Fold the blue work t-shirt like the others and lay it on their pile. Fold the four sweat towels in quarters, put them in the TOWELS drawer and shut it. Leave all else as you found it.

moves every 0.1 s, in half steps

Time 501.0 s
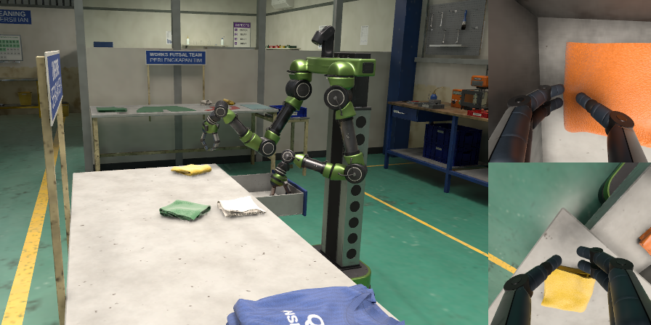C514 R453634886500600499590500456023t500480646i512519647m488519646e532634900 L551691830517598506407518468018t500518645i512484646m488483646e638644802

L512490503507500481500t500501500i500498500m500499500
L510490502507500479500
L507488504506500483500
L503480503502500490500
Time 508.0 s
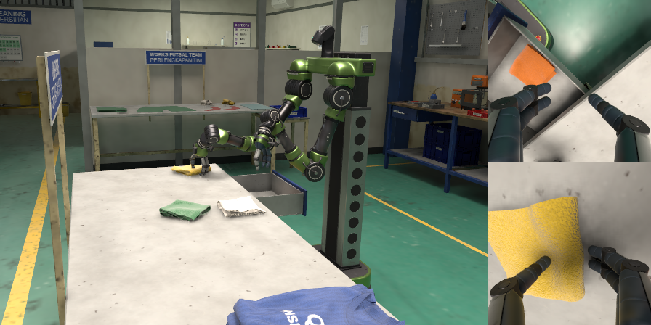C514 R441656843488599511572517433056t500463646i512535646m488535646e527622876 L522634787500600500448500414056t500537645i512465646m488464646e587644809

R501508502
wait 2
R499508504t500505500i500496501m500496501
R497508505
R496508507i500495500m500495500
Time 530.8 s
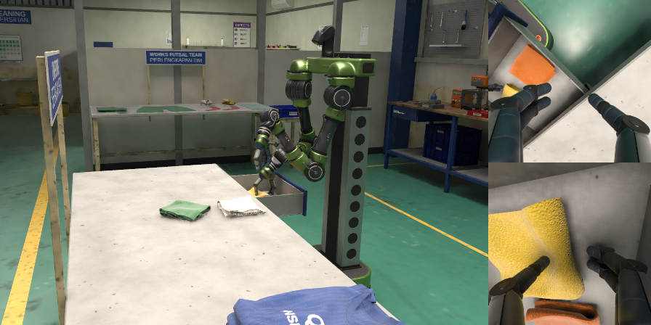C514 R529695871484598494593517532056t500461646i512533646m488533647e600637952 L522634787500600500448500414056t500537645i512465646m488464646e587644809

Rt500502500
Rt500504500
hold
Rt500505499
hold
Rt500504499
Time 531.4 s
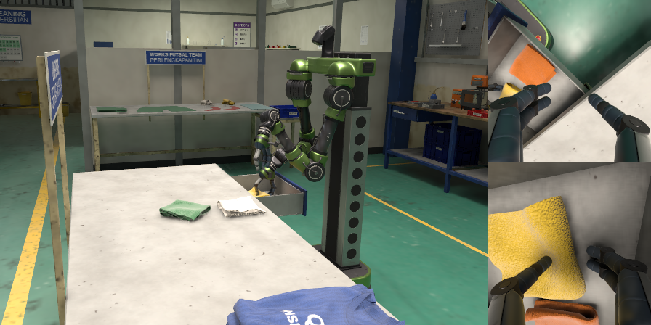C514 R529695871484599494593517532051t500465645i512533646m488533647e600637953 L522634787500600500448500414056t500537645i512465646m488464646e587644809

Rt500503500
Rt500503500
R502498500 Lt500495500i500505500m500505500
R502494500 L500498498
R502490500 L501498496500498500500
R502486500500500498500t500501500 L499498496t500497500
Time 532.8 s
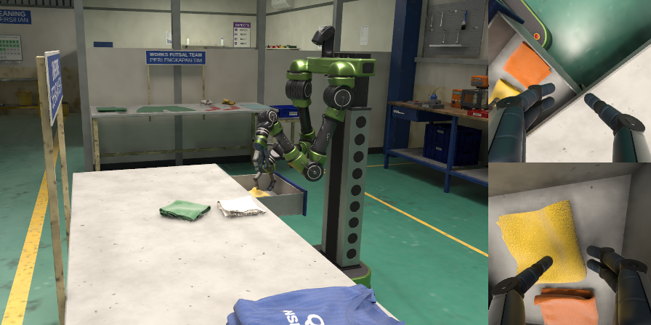C514 R529685871488599496594513532051t500466645i512533646m488533647e601638950 L520634781500600500454500411044t500531645i512470647m488470647e585643807

R498456500501500494500 L489498469500492500500
R496452499501502494500 L488498464500490500500
R490448498501504494500 L487498458500486502500
R486446497501506494500 L485500451500484502500
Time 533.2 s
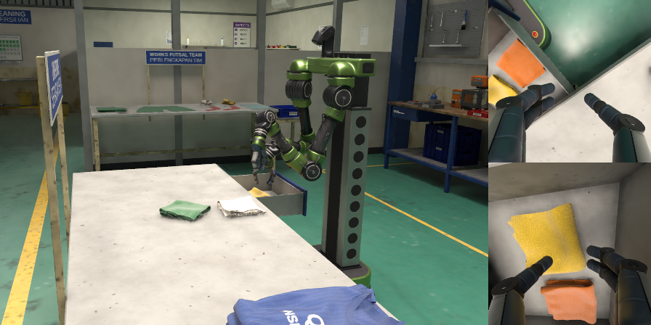C514 R528677871491600497595509531051t500466645i512533646m488533647e600640947 L518634775500600501460500408044t500531645i512470647m488470647e582642804

R479442495501506496500 L482498446500484502500
R472440495501506496500 L481500442500484500500
R468440496501506496500 L480498438500484500500
R466442496503506495500 L480500438498482500500
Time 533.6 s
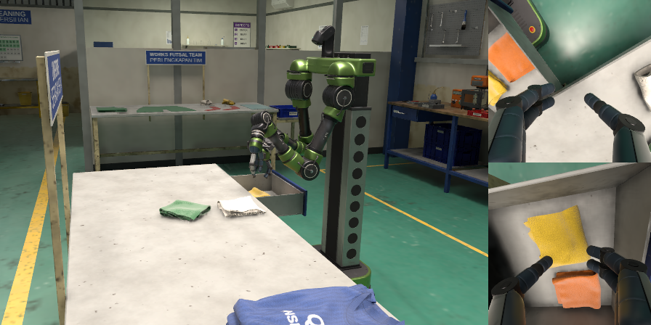C514 R523667870494600497596507527051t500466645i512533646m488533647e596643939 L514635765500600501469501405044t500531645i512470647m488470647e578640800

R466446498503508495500 L478498437498482500500
R466448498501508494500 L480498438498484500500
R462452503501512496500 L481498440500484500500
R460456513500516498500 L483500441500484502500
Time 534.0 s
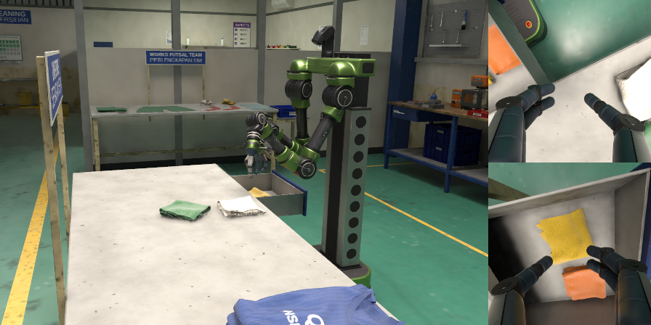C514 R517658870497600499598503522051t500466645i512533646m488533647e590646928 L510635754500600501479501402044t500531645i512470647m488470647e573637796

R455458524500518498500 L483498442500484502500
R451458534500520498500 L481498442498484501500
R447458543500520498500 L480498444498484500500
R443462550502522499500 L482500444500486500500
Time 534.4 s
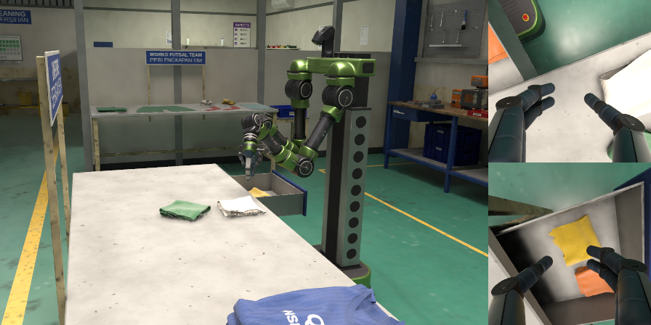C514 R508651876498600499599502510051t500466645i512533646m488533647e583648920 L507635744500600500488500401044t500531645i512470647m488470647e569634791

R441464558502522499500 L484500445500486500500
R442468562502522499500 L484500445500484502500
R444470561500520498500 L484500447498484501500
R445476559500520498500 L483498449498484501500
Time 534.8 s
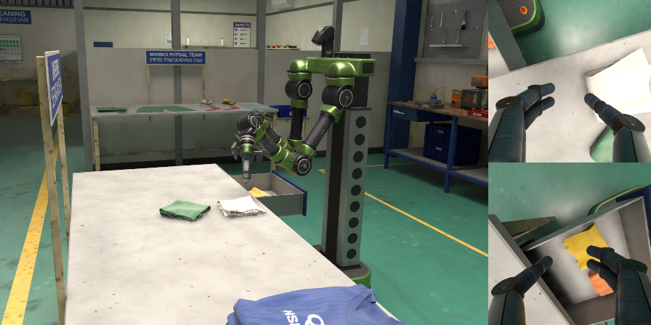C514 R498646886500600499600500497051t500466645i512533646m488533647e575648914 L504635734500600500497500400044t500531645i512470647m488470647e565631786

R448480555502520499500 L485500451500486500500
R450482554502520500500 L487500452500486500500
R454484553502520500500 L488502454500486500500
R457486551502520500500 L488500456498486500500
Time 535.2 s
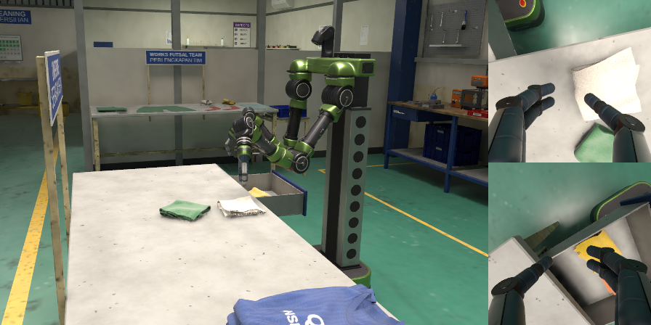C514 R489643895500600500599500485051t500466645i512533646m488533647e566647912 L501636726500600501506501400044t500531645i512470647m488470647e562627781

R459486550502518500500 L487500458498486500500
R462488546500518502500 L488500462500486502500
R465490543500516502500 L490502465500488502500
R470492540500514500500 L493502470500488502500
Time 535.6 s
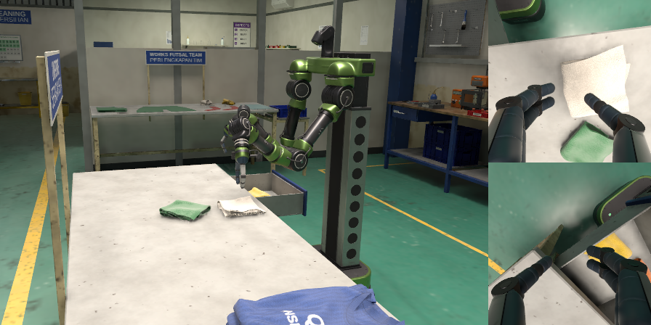C514 R482641903500600500597500475051t500466645i512533646m488533647e560646912 L499636719500600501514501401044t500531645i512470647m488470647e560623777

R472494539502514500500 L494502472498490500500
R475494535502512500500 L493502476500490500500
R478496532500512500500 L495502478500492500500
R481498528500510500500 L494502482500494500500
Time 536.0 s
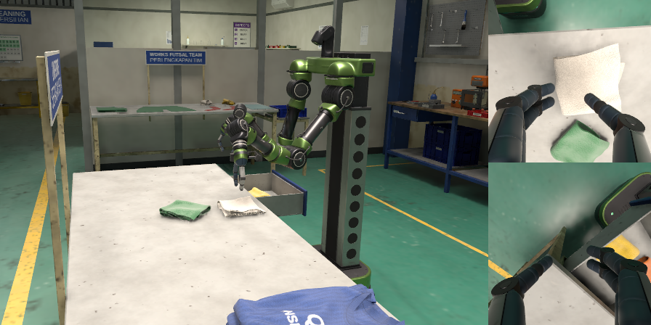C514 R478641909501600500595499468051t500466645i512533646m488533647e556645913 L497637714500600501519501402044t500531645i512470647m488470647e558620775

R484498525500508502500 L495500485498494500500
R487498521500508502500 L497500487500494500500
R492498517 L498500491
R496498509 L501500496500498502500
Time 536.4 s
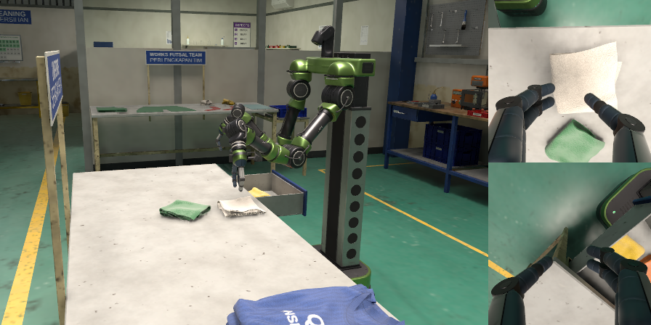C514 R475641912500600500593500464051t500466645i512533646m488533647e554645913 L496637712500600501522501402044t500531645i512470647m488470647e557619773

hold
L502498500
hold
hold
L497504503498498500500t500506500i500494500m500494500
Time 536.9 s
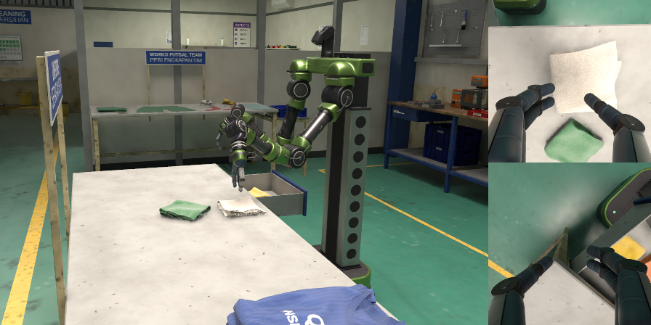C514 R475641912500600500593500464051t500466645i512533646m488533647e553645913 L496637712500600500522500403044t500531645i512470647m488470647e557619773

L494512507494496499500
L487522511491492496500
L484530515487488495500
L482536514485486494500
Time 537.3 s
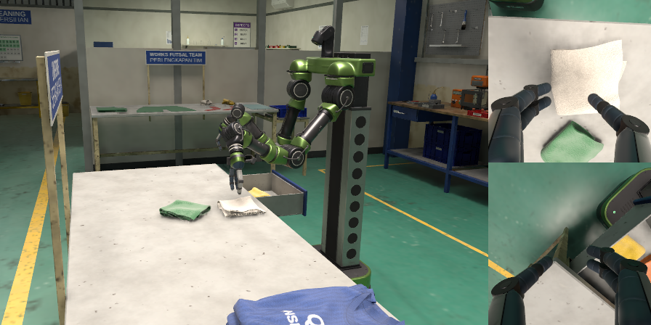C514 R475641912500600500593500464051t500466645i512533646m488533647e553645913 L494641714502600495527494404055t500536645i512464647m488465647e556619775

L485538513482486496500
L489540512484488496500
L494538509486488497500
L497538505490492498500
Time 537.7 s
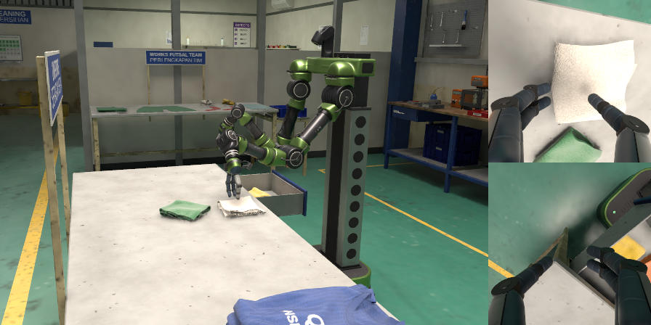C514 R475641912500600500593500464051t500466645i512533646m488533647e553645913 L492648715505599486534485407055t500537645i512464647m488465647e555621779

L500536502
L502536500
L504534501
L502528500
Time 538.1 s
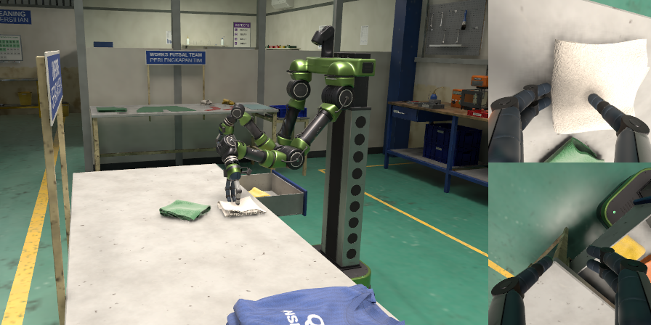C514 R475641912500600500593500464051t500466645i512533646m488533647e553645913 L492655715506599485535483408055t500537645i512464647m488465647e556622780

L502520500
L502512500
Lm500499500
hold
hold
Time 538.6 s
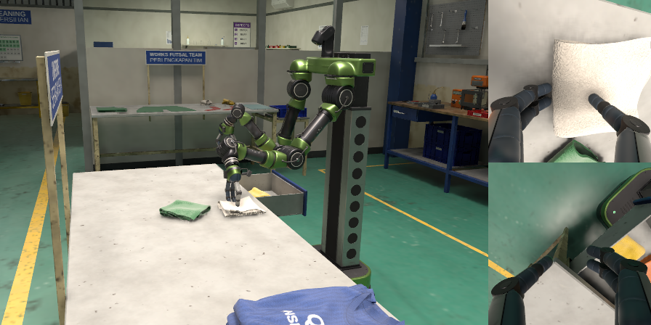C514 R475641913500600500593500464051t500466645i512533646m488533647e554645913 L492656715505599485535484408055t500537645i512465646m488465646e556622780

L503508497t500495500i500505500m500505500
L505508495
L506508493
L506508493t500495500i500504500m500505500
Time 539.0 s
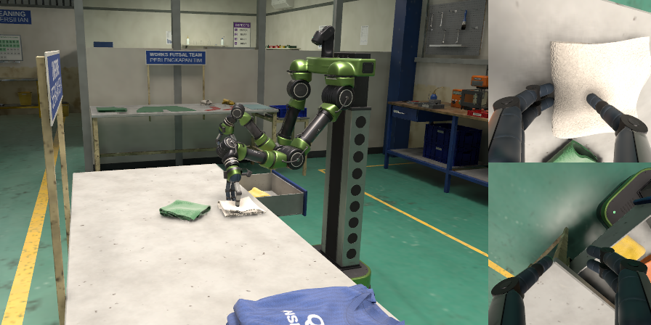C514 R475641912500600500593500464051t500466645i512533646m488533647e553645913 L492656714505599485535484408048t500534645i512469646m488469646e557622780

L506506491t500495500i500504500m500504500
L506506491t500495500m500504500
L506506491t500495500i500504500m500504500
L506506491t500495500i500504500m500504500
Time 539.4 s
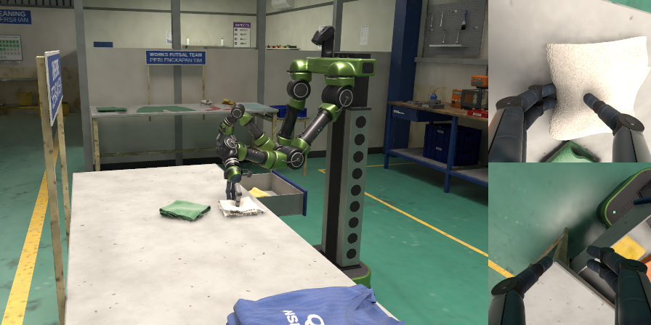C514 R475641912500600500593500464051t500466645i512533646m488533647e553645913 L492656713506599484535483408040t500529645i512472646m488473646e557622780

L506506491m500504500
L506506493t500496500i500504500m500504500
L506506493t500496500m500504500
L506506493i500504500m500504500
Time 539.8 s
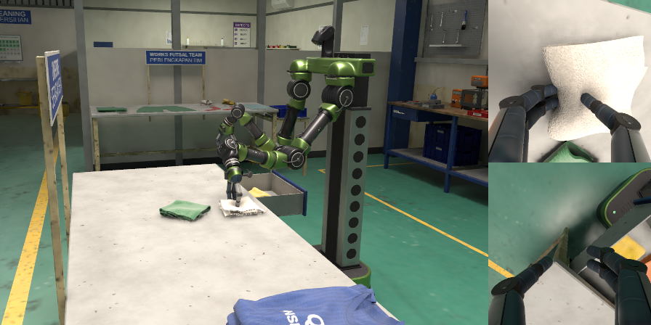C514 R475641913500600500593500464051t500466645i512533646m488533647e553645913 L493656712506599484535483408032t500524645i512475646m488477646e557622779

L506506491t500497500m500505500
L506506491t500497501i500504500
Lt500497501i500504500m500505500
L505506497t500497501i500505500m500505500
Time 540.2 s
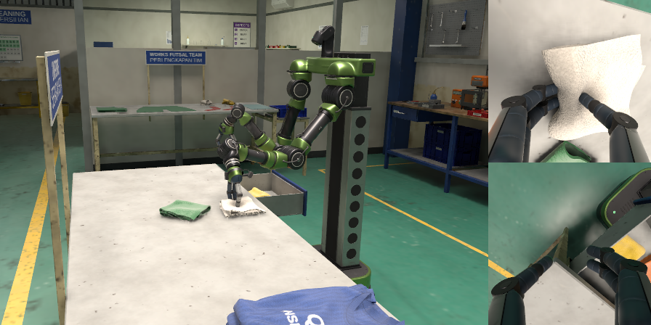C514 R475641913500600500593500464051t500466645i512533646m488533647e553645913 L493656711506599484535483408028t500522645i512477647m488479647e557622779

Lt500496500m500506500
Lt500501500i500505500m500506499
Lt500501500i500505500m500507499
Li500506500m500507499
